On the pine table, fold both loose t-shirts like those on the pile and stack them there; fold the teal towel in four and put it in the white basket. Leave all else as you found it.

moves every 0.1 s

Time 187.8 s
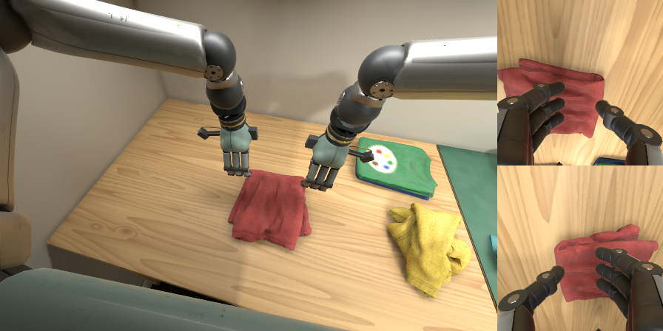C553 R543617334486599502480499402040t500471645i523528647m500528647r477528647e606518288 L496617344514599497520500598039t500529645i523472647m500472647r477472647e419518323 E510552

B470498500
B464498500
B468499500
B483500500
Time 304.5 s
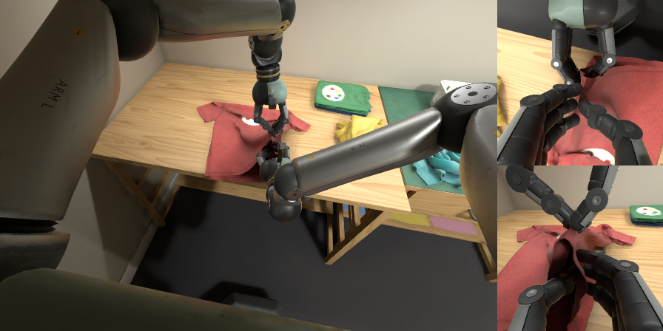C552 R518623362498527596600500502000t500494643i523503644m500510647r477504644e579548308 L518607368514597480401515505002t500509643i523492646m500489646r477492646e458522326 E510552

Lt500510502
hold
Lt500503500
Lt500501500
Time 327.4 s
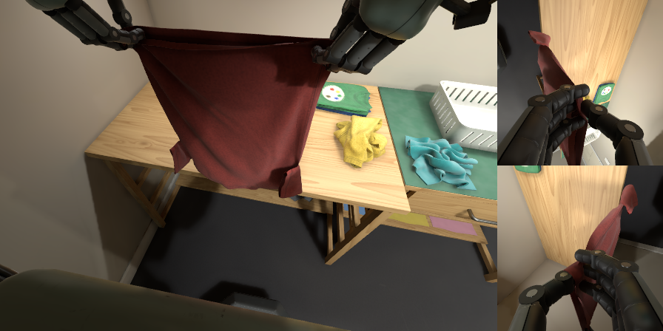C552 R530534331475581553484551415000t500495643i523503644m500510647r477504644e612491259 L450534346534583544516449584000t500509644i523502644m500492648r477502644e372508278 E510552

R501526497495500501500 L499526497495500501500
R500529498496500500500 L499528498496500501500
R500529498496500500500e503508508 L499529499496500501500
R501531498496500501500 L500530499496500501500
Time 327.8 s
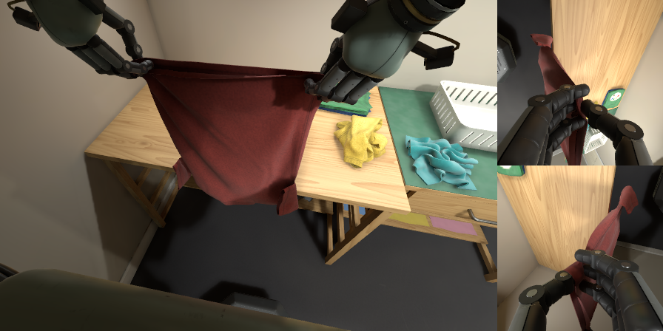C552 R530548330475585547484544412000t500495643i523503644m500510647r477504644e614495263 L449548345533587537517456588000t500509644i523502644m500492648r477502644e370512279 E510552

R501532498496500501500 L500532498496500501500
R501533498495500501500 L500533499495500501500t500491496
R500534499495500501500 L500534499495500501500e498509505
R501535499495500501500 L500535499496500500500r500501500e499509504
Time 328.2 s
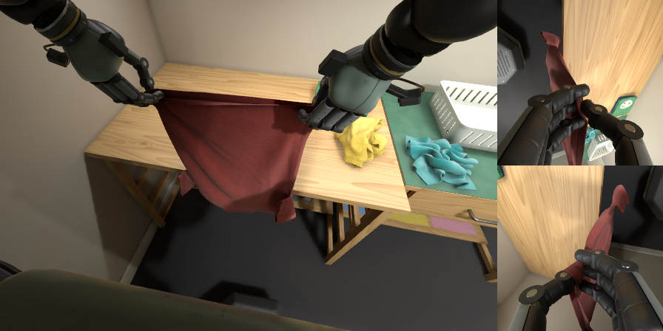C552 R530564330473588540483537409000t500495643i523503644m500510647r477504644e615501267 L449563345531590531517463591000t500509644i523502644m500492648r477502644e369517281 E510552

R501536498496500501500 L499536499496500500500
R500537499497500501500 L499537499496500501500
R501538499497500501500e502517512 L500538499497500501500i500501500
R501540499497500501500e501517512 L500540500498500501500
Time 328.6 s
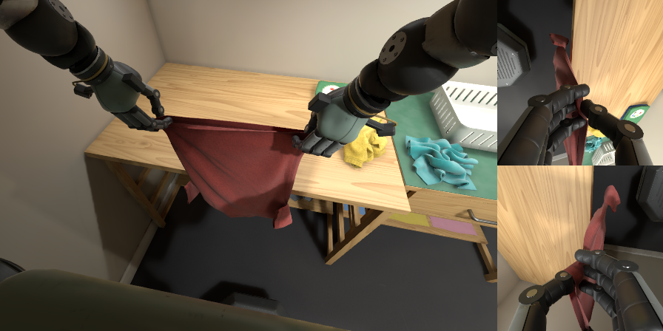C552 R530581330472589535482532407000t500495643i523503644m500510647r477504644e617508273 L449581345531592525517468593000t500509644i523502644m500492649r477502644e368522283 E510552

R501541500497500501500e501519513 L500541500498500500500
R500540500 L500540500497500500500
R501541501498500500500 L500541501497500501500t500491496
R501540501497500500500 L500540502498500501500
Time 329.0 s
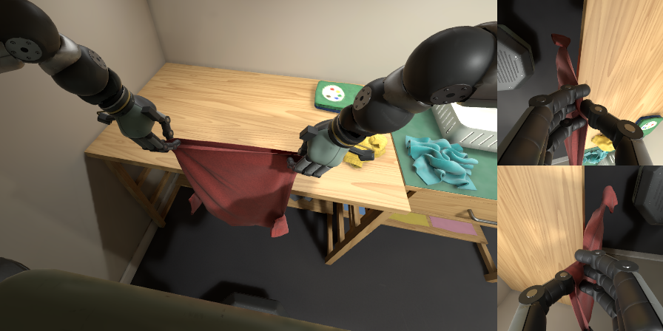C552 R530599331472591532482528406000t500495643i523503644m500510647r477504644e617517279 L449599346530593521518473595000t500508644i523503644m500491649r477502644e368528287 E510552

R501539502497500501500 L500538502498500500500
R501537502498500501500 L500536502498499500500
R502535504498500500500e496518511 L501535505498500501500
R503534512 L503534512499500502500
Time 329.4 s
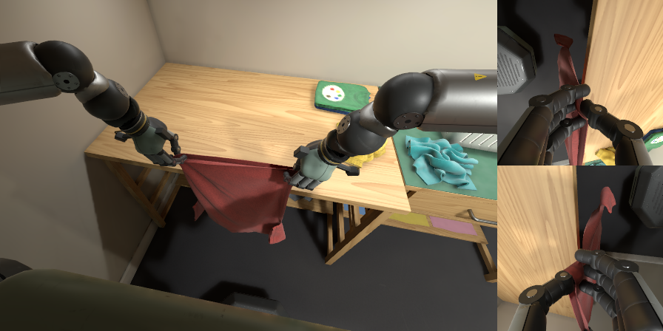C552 R530616333472592528482524405000t500495643i523503644m500510647r477504644e616526284 L449616348529594518518476595000t500508644i523503644m500491649r477502644e369532291 E510552

R503533521500500499500 L503532520501499502500e513509522
R505530527 L504530527501499502500e517513526
R505524530500501498500 L505525531501499502500e520508527
R505518531 L505517532501500502500e521502525
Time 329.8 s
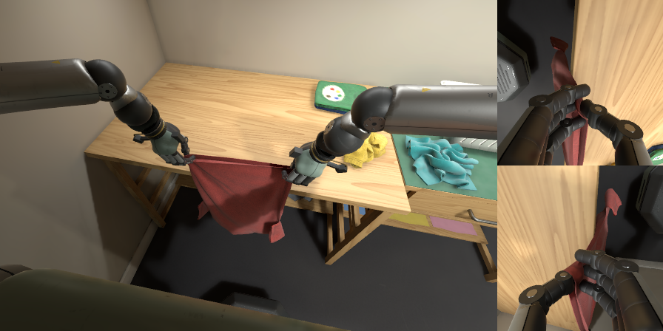C552 R532629345474593528482523404000t500495643i523503644m500510647r477504644e612534290 L451629361525595519518476596000t500508644i523503644m500491649r477502644e376536301 E510552

R504511531500500498500 L505510531501500502500m500513495e522499523
R505506530500500498500 L505505529501499502500
R505504529500501498500 L504503529501499502500
R505503530501501498500 L504502530
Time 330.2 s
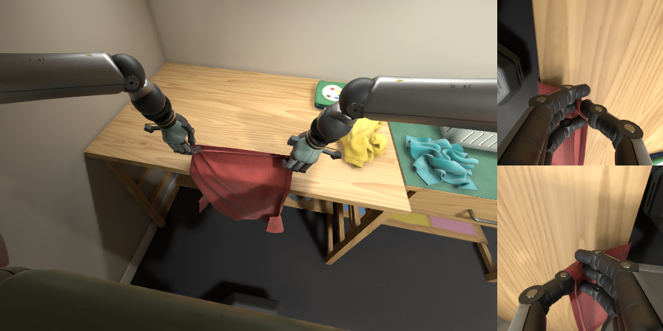C552 R534632359477593527482523404000t500495643i523503644m500510647r477504644e605536295 L453632375523595519518476596000t500508644i523503644m500491649r477502644e386535310 E510552

R505502532501501498500 L505502531501499501500
R505502531500501498500 L505502531501499502500
R505502530500501498500 L505501531
R505501530500501498500e477502512 L505500530501500501500
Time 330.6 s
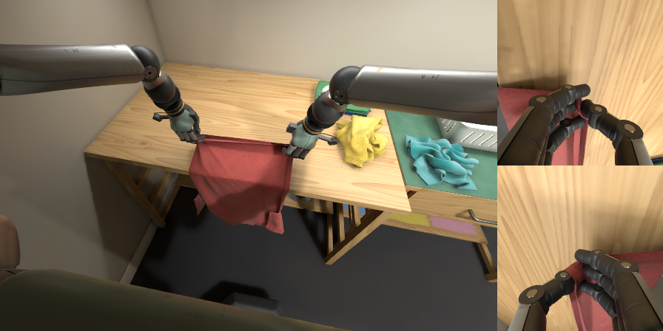C553 R536633373480594527482523404000t500495643i523503644m500510647r477504644e597538300 L455633389521596520518476596000t500508644i523503644m500491649r477502644e396536318 E510552

R504500529500500498500e475502512 L505500529501500502500
R504499528501500498500e475502511 L504500527
R505501527501501498500e474506511 L505500527501499501500
R504501527500501498500 L505500527502499501500
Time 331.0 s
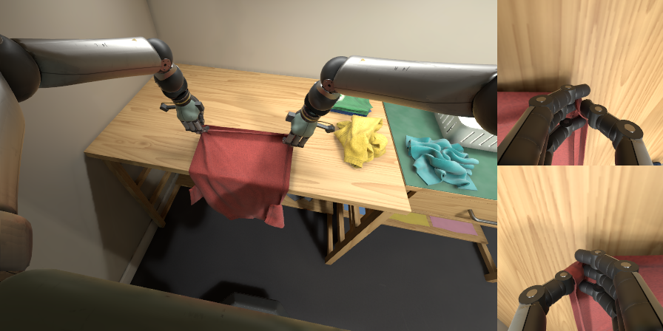C552 R538634386483595527482524404000t500495643i523503644m500510647r477504644e587538305 L457634402519596521518476595000t500508644i523503644m500491649r477502644e407537324 E510552

R504502525 L504501524
R502500514501500499500 L502500514501500501500
hold
R501498498
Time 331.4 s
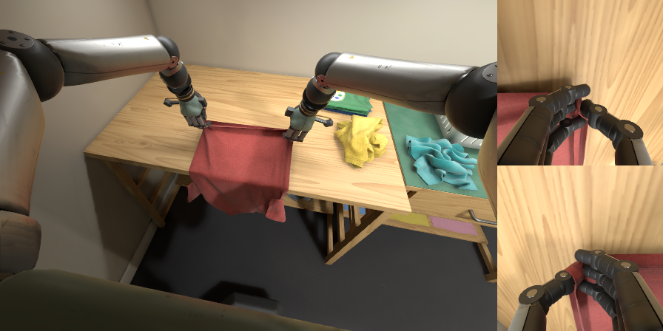C553 R538634391484595527483524405000t500495643i523503644m500510647r477504644e580540307 L457634407518596521518475595000t500508644i523503644m500491649r477502644e414539326 E510552

L500498498
L500499499
hold
R502500499
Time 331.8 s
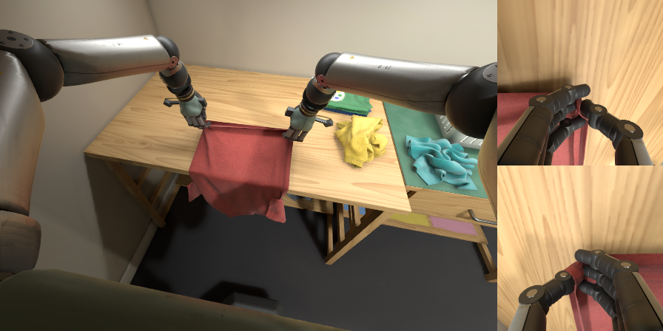C553 R538634392484595527482524405000t500495643i523503644m500510647r477504644e581540307 L457634407518596522518475595000t500508644i523503644m500491649r477502644e414539326 E510552

R502500498 L501499499
hold
L500499499
L500499499
hold
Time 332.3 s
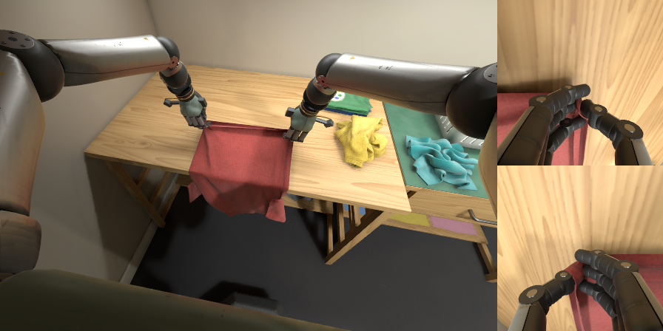C553 R539635391484595527482524405000t500495643i523503644m500510647r477504644e581540307 L457634407518596522518475595000t500508644i523503644m500491649r477502644e414539327 E510552

hold
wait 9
B501500500
B506500500
B512500500
